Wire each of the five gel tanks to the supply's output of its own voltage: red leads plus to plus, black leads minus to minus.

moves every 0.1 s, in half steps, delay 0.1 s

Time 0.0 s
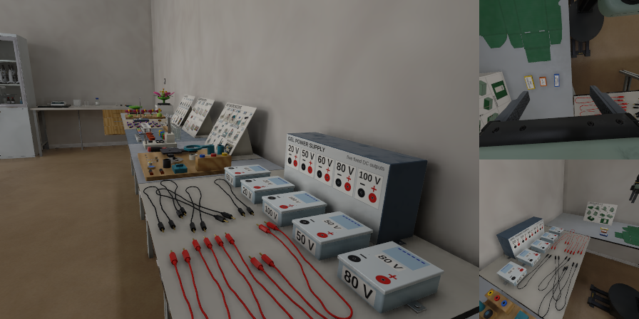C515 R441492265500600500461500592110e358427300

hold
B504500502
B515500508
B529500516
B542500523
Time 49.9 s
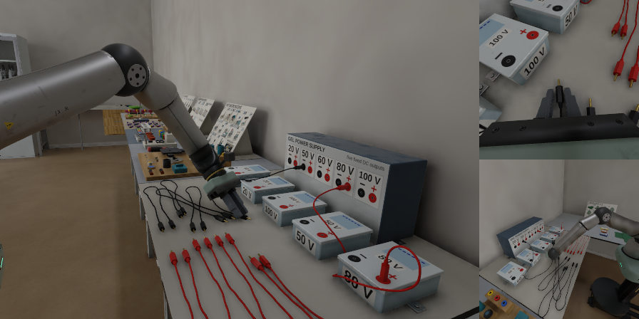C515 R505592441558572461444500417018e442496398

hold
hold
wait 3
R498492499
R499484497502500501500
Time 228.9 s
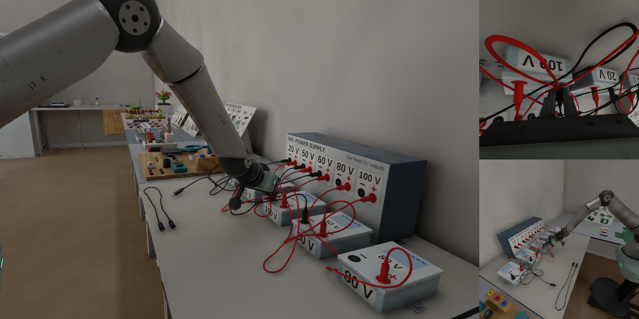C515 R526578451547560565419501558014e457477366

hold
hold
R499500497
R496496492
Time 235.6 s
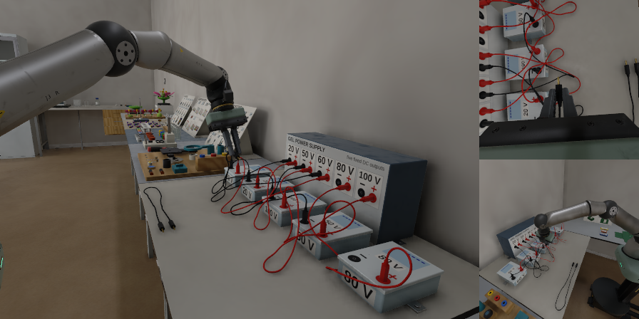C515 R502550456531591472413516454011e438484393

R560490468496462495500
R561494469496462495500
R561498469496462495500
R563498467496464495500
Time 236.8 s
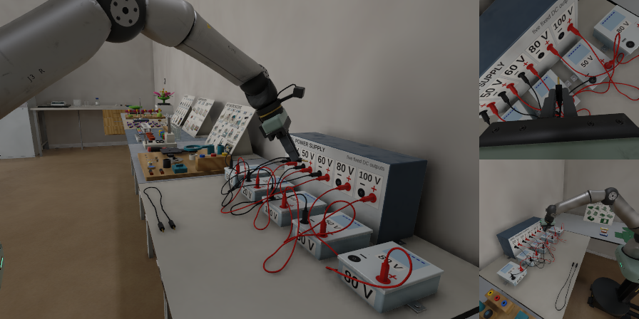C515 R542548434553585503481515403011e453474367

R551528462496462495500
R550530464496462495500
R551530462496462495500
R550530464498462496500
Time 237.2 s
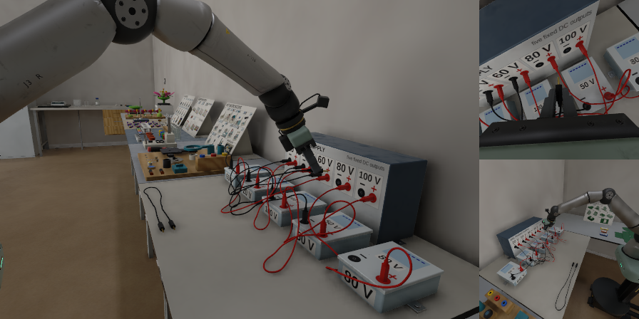C515 R554554426553583516511512401011e461477357

R548532464498464496500
R548532472498470496500
R544528484498476496500
R538526494499486497500
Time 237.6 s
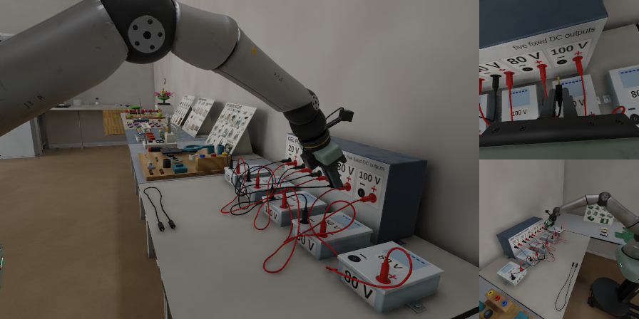C515 R564561419550583527536509407011e470487347

R531522501500494500500
R521514504
R512508503499498497500
R505502503
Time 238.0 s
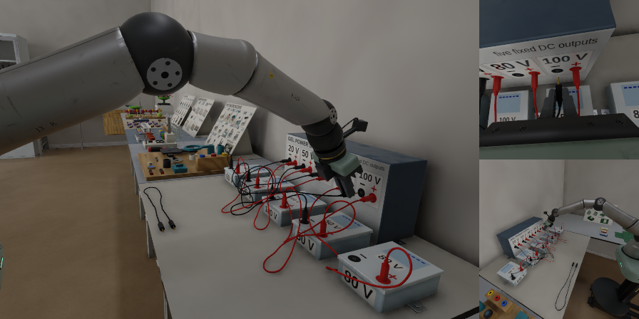C515 R570565419548583529540508409011e473493348

R502502501500500500500
hold
hold
R503498502
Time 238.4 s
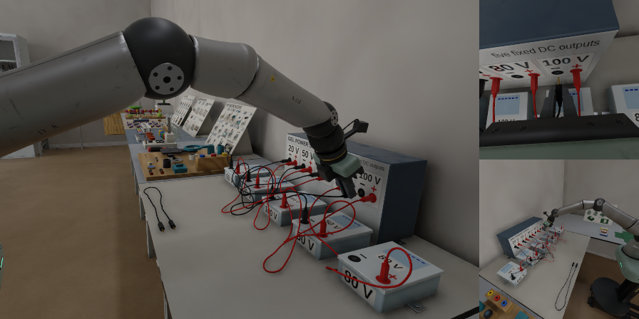C515 R571566420549582529541508409011e473494348

R508498503500498500500
R509500504
R511500505
R510498507
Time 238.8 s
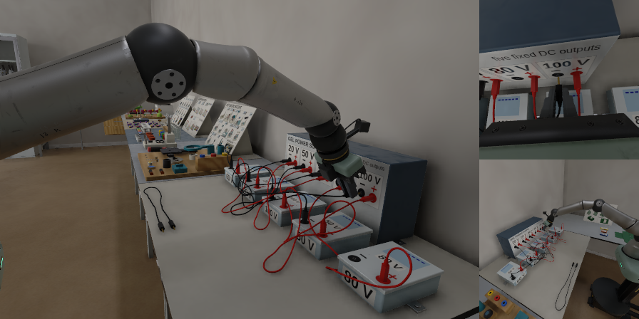C515 R572565420549582530541508409011e474496349

R509500504
hold
hold
hold
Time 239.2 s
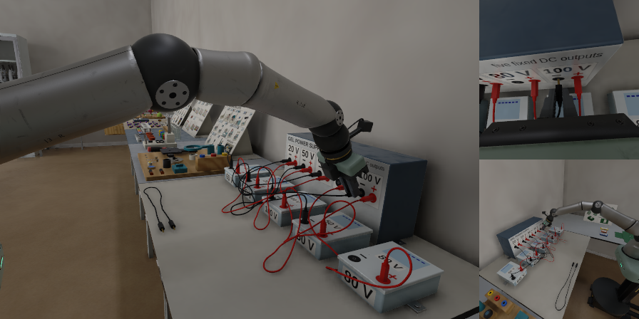C515 R573565421548582530541508409011e475498350

R508500503
R514500504
R516498505
R516498505
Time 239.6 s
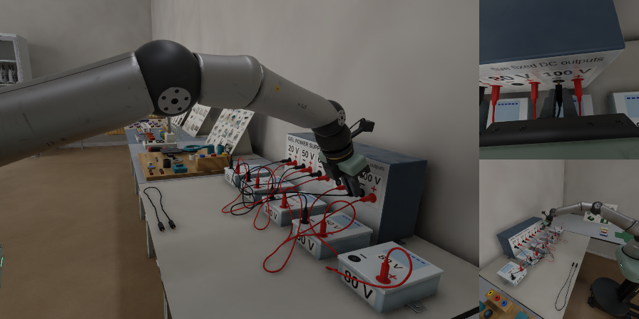C515 R575565422548583529542508409011e475501352

R520496506
R522496507
R518496505
R512496503
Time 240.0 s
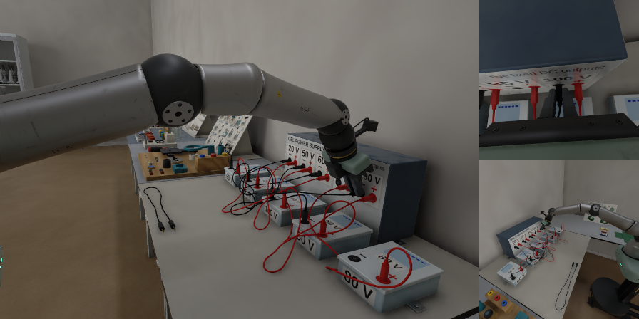C515 R576565422547584529541508409011e476504354

R506498502
R498500499
R497500498
hold
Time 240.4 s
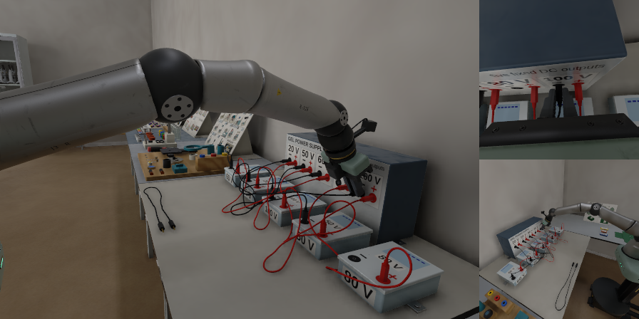C515 R576565422549582530541508409011e475502352

hold
R497498498499500502510
R497498498499500502508
hold
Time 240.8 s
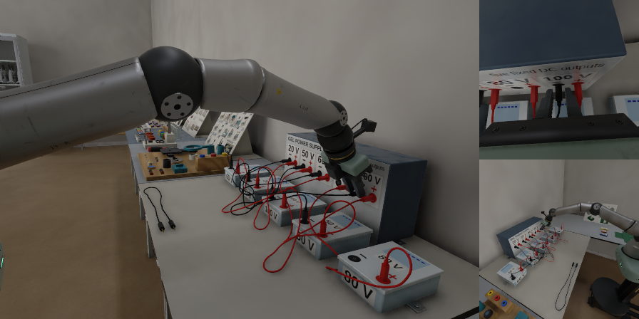C515 R576565422548582529541508409019e475501352

hold
hold
R497494498
R492488497
R480478494500504500500
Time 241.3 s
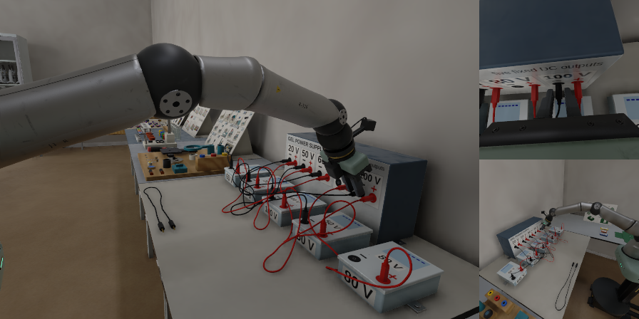C515 R575564422548582529541508409019e475499352

R466470494500508500500
R446462498499512497500
R430460501497518498500
R416462507497526498500
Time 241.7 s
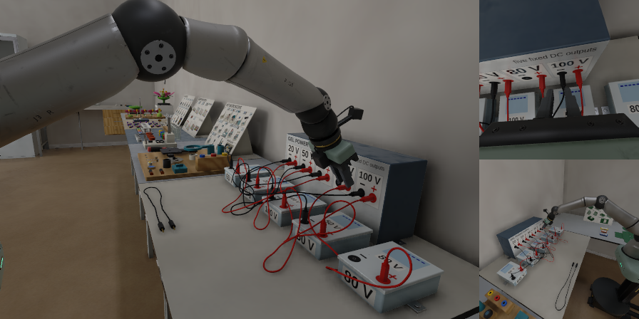C515 R564556421552582524533507406019e467483351

R410468510497530498500e431420531
R405476509497530498500
R405484506497530498500
R402492507497530498500
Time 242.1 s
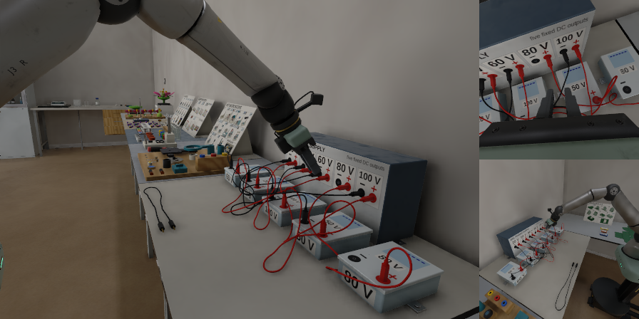C515 R543550423558581510511505401019e451466358

R400500506495532497500
R401510504495532497500
R401518504497532498500
R404526504496532499500
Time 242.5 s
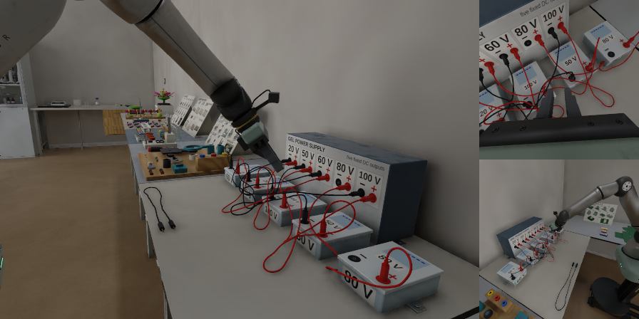C515 R521552423561579494487503401019e437459366

R405534506494532498500
R406540505495532497500
R406544505497532498500
R407544503497532498500
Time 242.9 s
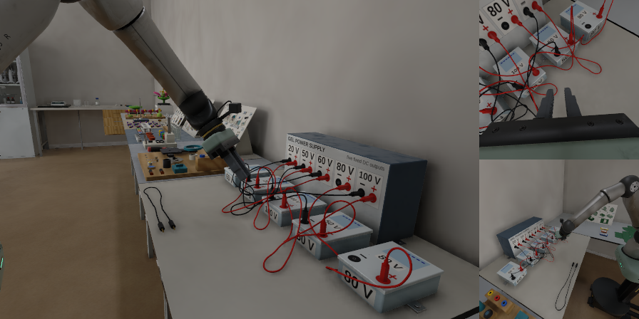C515 R500560424559578478463501407019e429460375

R406544505495532497500
R406544505495532497500
R407544503497532498500
R407542503497532498500
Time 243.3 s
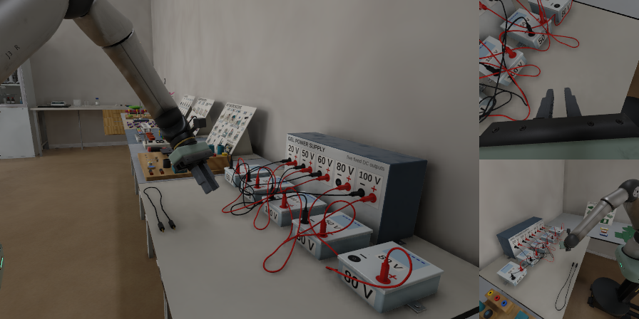C515 R479570425553575462442500419019e424464386

R405542502497530498500
R407544503497530498500
R407542503497532498500
R416538504497528498500
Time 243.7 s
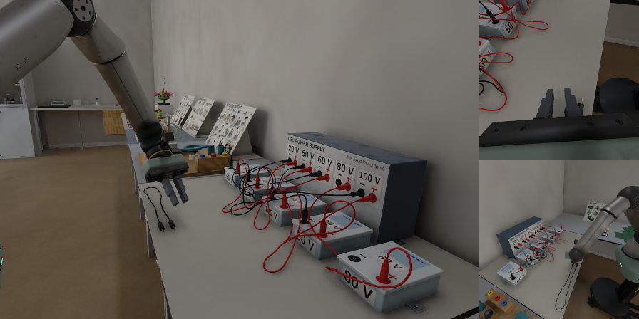C515 R459579426544573448424500435019e419471395

R430532504498522499500
R451522501498516499500
R471514500498510499500
R487508501
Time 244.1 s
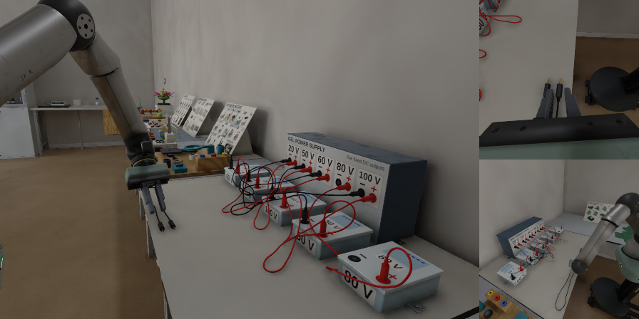C515 R447585426539572442416501445019e416476400

hold
hold
hold
R505502496500506500500
R510508492500510500500
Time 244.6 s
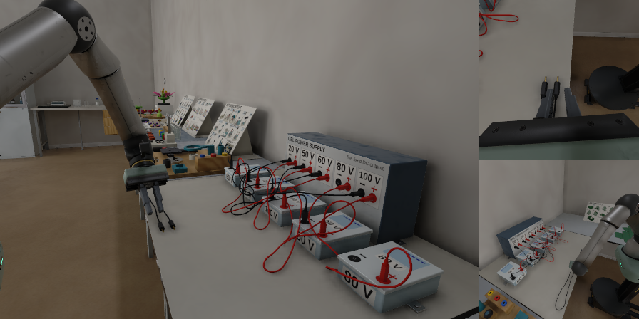C515 R447585426538572442416500446019e416476400

R516516487501514503500
R518522483501518503500
R516526487500516500500
R510524492500510500500
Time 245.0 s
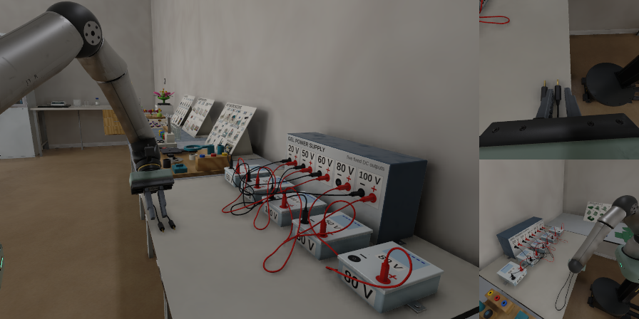C515 R450589423530572438410500456019e420480401

R503518495
R501510498
R499504502
hold
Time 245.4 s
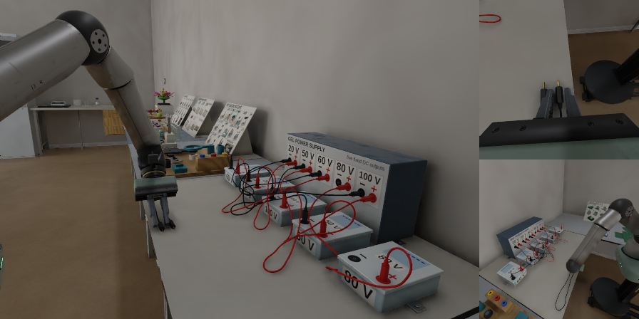C515 R451592423528572437409499459019e421481402

R500500500500500500481
hold
hold
hold
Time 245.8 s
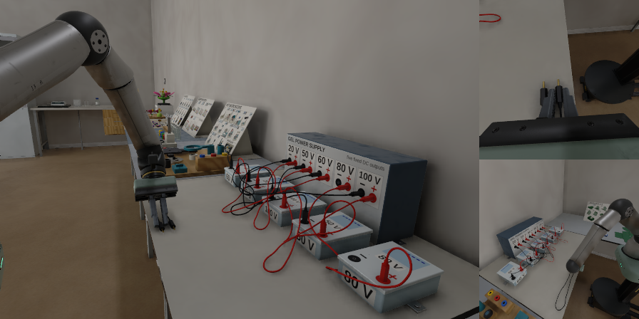C515 R451592423528572437409499459012e421481402

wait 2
R500494500
R504484501500498500500
R515470503500492500500
R528460504500488500500
R549452506500480500500
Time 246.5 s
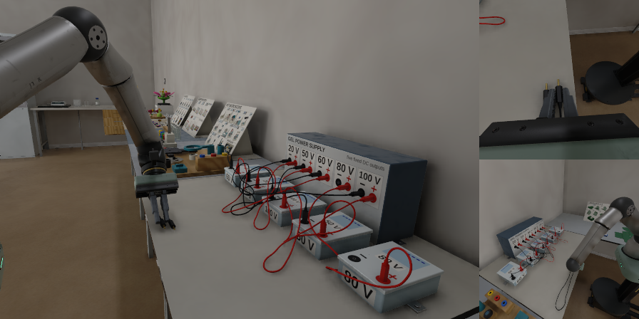C515 R453587423531572438411499455012e421478399

R568446509498472499500
R580444510499466497500
R583446512501464498500
R585446513500462500500
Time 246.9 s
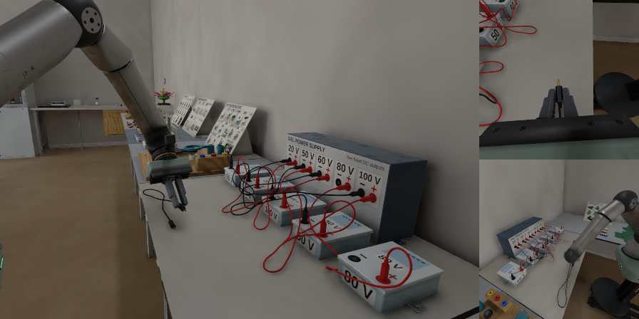C515 R469576425544572446423500437012e422471393

R587446514500462500500
R587446514501464498500
R587446514501462498500
R586446511500462500500
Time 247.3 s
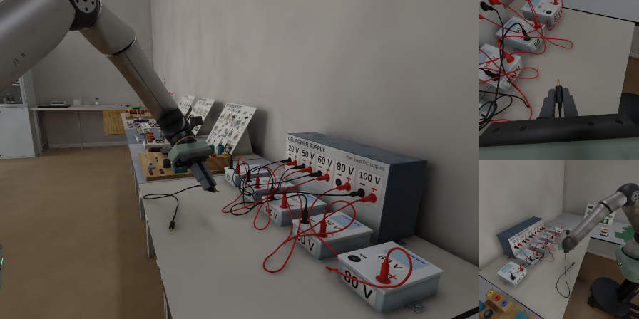C515 R488564428557572461444500417012e425465385

R586446511500464500500
R587450514501464498500
R588456515503462499500
R592466513503462499500
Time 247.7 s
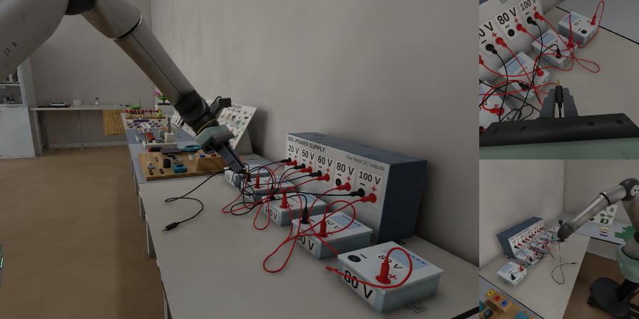C515 R507552431566572478469500405012e430461377

R597476514501462498500
R597488516500462500500
R598498515502464501500e558524474
R597510514503464499500e564530473
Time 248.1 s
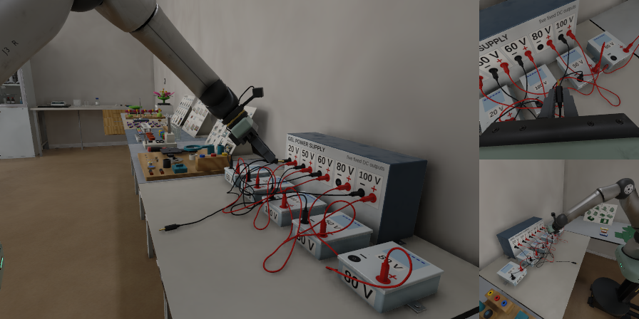C515 R528547434569572498498499400012e440464372

R593522511503462499500
R584538510501462498500
R579552507501466498500
R569556508502472501500
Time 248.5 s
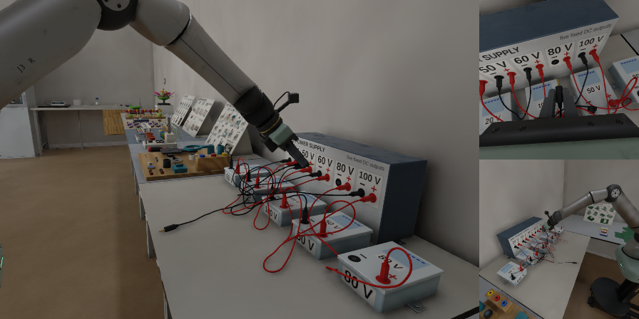C515 R548553436567572517525500403012e454474366

R559552508502478501500
R546542511503486499500
R533530512502492501500
R521518509
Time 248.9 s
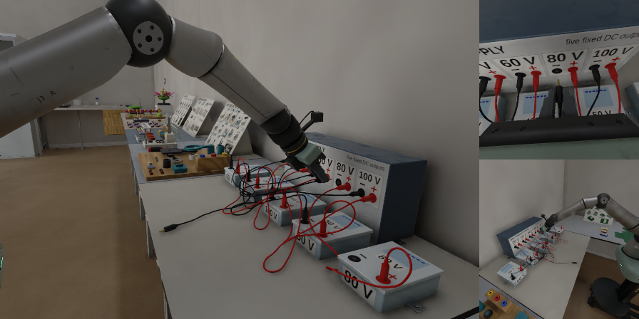C515 R561563438564572527539500408012e464487364

R511510505500500500500
R503504502
hold
hold
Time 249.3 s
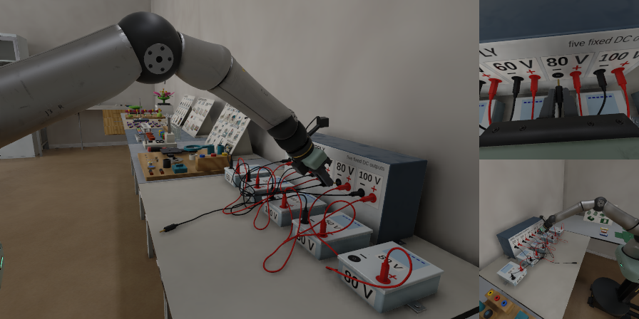C515 R563565439563572528540500408012e465489364

hold
hold
hold
hold
R505500503
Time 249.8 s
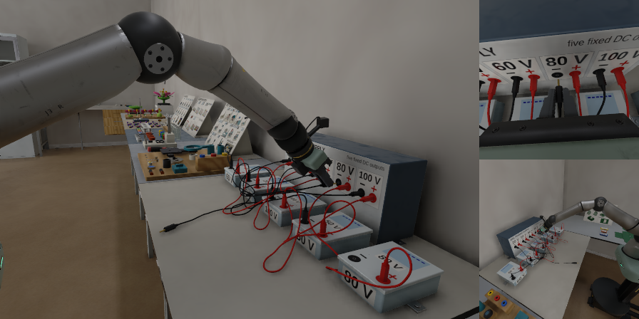C515 R563565439563572528540500408012e465489364

R507498507
R510500507
R511498505
R509500504
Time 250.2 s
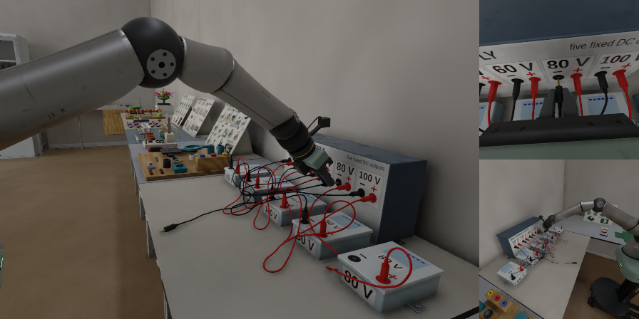C515 R564565440563572527539500408012e467492365

R508500503
R506500502
hold
R502500501
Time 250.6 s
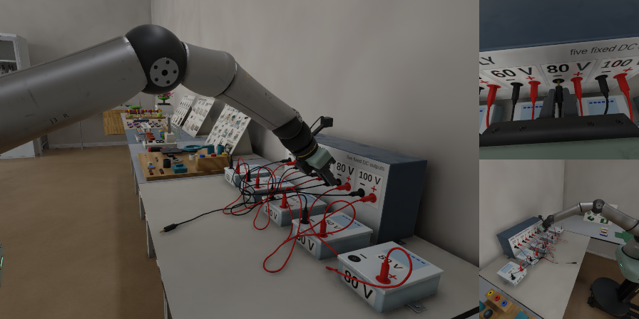C515 R566565441563572527539500408012e467493365

hold
hold
R508500503
R513500506
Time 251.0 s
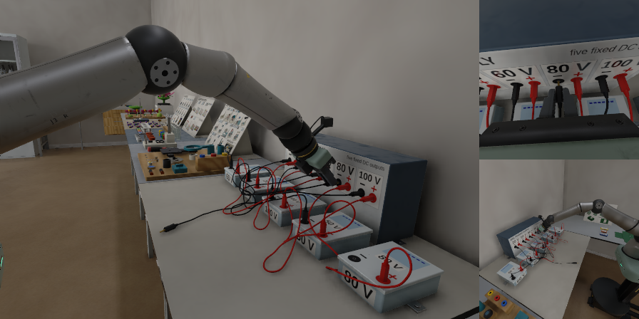C515 R566565441563572527539500408012e467494365

R517498507
R516498505
R520498506502500497500
R522496507
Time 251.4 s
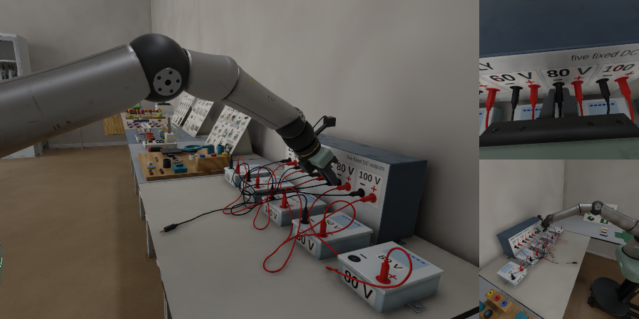C515 R568565441562573527539500408012e468497366

R518496505
R512496503
R506498502
R497500501
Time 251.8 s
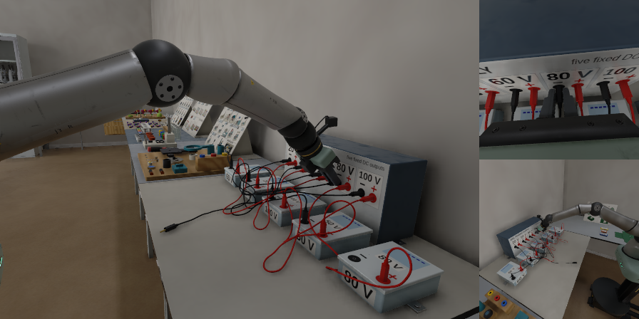C515 R568565442563573527539501408012e469497366

R496500499
hold
hold
R498498499499500502510
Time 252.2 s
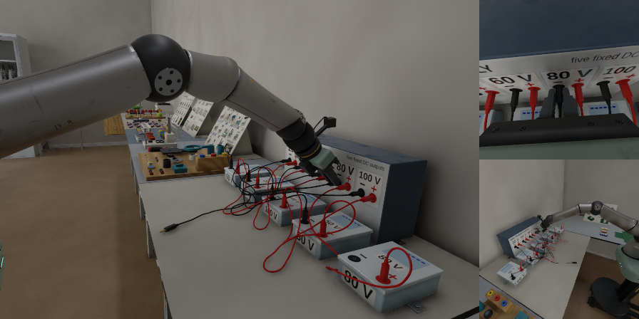C515 R568565442564572528539501408012e468496366

R498498499499500502506
hold
hold
R498500499
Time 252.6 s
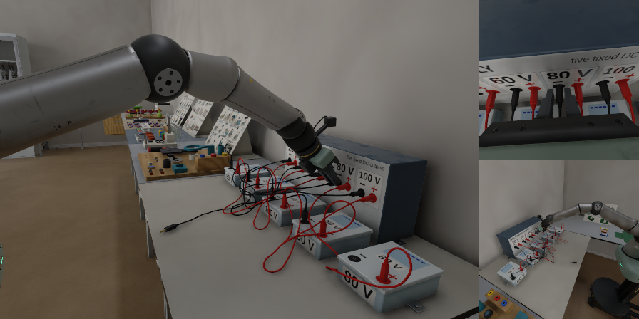C515 R568565442564572528539500408018e468496366

R494496498
R489490495
R480480494500504500500
R469474492500508500503
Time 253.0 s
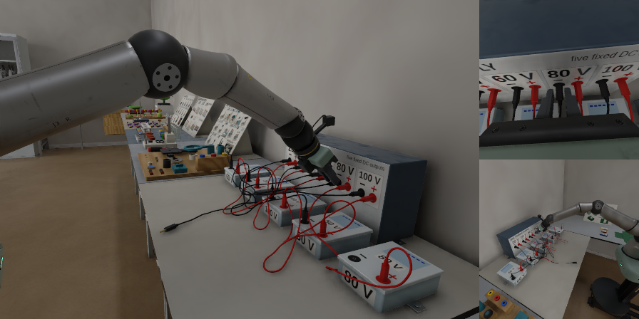C515 R566563441564572527539500408018e466492365

R459470492500516500500
R455470492500526500500
R452474492499532502500
R451478494499536502500
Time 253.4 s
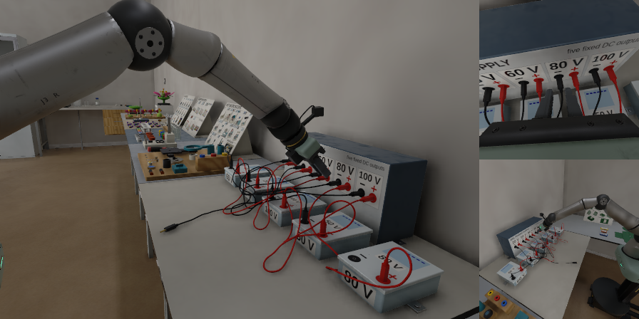C515 R557557439567572518525501403021e457481370

R451478494500538500500
R450478496500538500500
R449480493497536501500
R448486495497538501500
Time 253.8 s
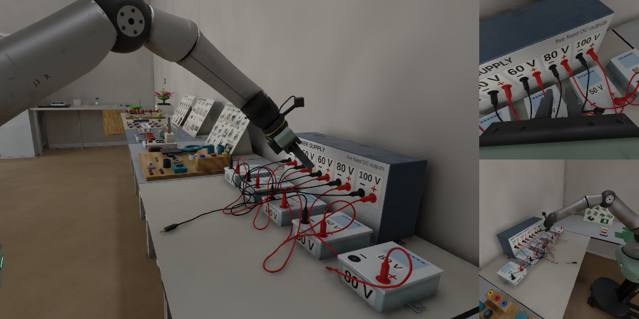C515 R546552438569572499497501400021e448476377

R447490494499538502500
R448494492499538502500
R447498489500538500500
R445504492500538500500
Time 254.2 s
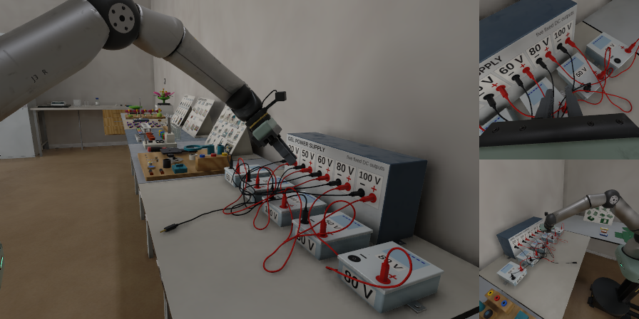C515 R535550436566572479469501405021e443476383

R445504492499538502500
R447506494499536502500
R448508492497536501500
R449510490497538501500
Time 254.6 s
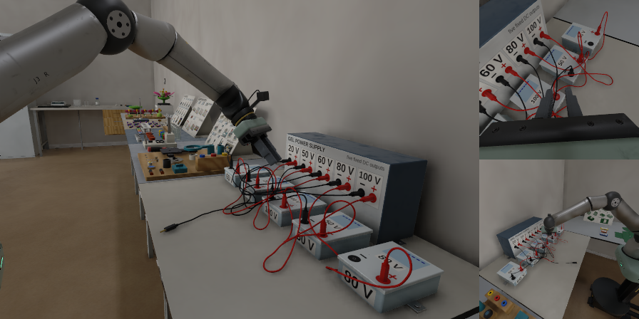C515 R523551434557572461443501418021e439478388

R449514490500538500500
R451518491500538500500
R452524492499538502500
R455528492499536502500e507530514
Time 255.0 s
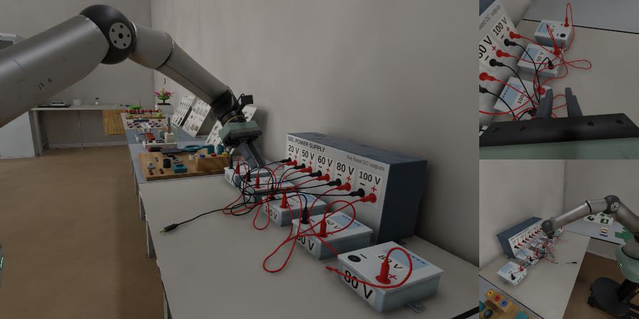C515 R511554432543572446422501438021e438483393

R456528490500536500500
R455528492500538500500
R452528492499538502500
R452528492499536502500
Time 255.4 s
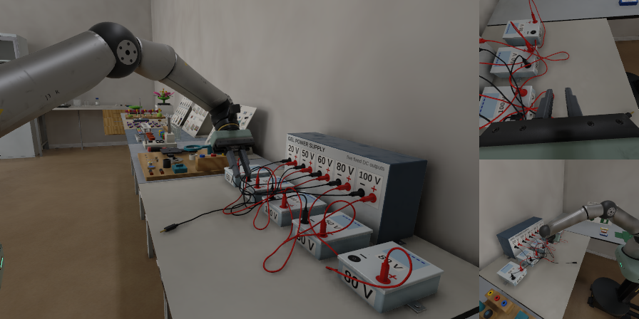C515 R501560431526572436407500462021e440489396

R454528493500536500500
R454530493500538500500
R455528492500538500500
R453528491500536500500
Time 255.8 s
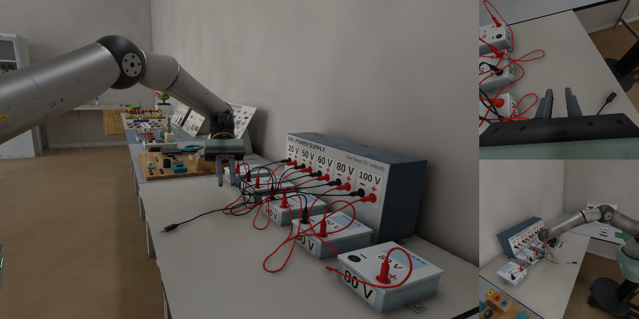C515 R491567429507572431401500490021e441493398

R452528492499536502500
R452526492499538502500
R455526492502538501500
R453528491502538501500
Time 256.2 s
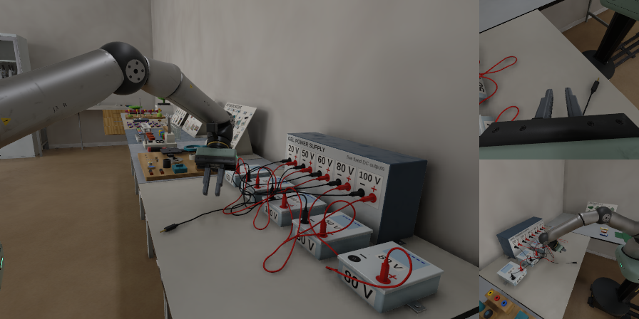C515 R480573427488572432402500518021e442495397

R453528491500538500500
R455528492500536500500
R455526492500536500500
R456526495500536500500
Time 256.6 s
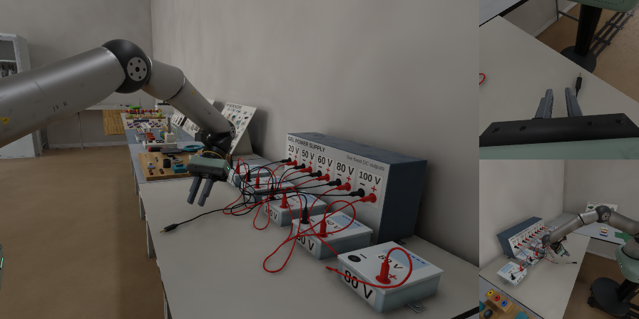C515 R470579425469572438411500545021e444493395

R460524495502534501500
R467522495502528501500
R478514497500520500500
R486508500500512500500
